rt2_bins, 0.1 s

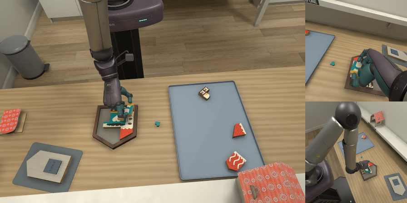R 426 -25 76, 16 39 -91, 94 -35 1, 27, tips 17 18 107, 16 75 108, 6 45 63, -10 42 56, -22 41 51. Base. Camera 856 9 750, -55 7 -83, 19 98 -4

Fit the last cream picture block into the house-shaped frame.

0 125 113 123 127 129 132 226 128 128 128 128 128 128 128 128 128 128 128 128 128 128 128 128 128 128
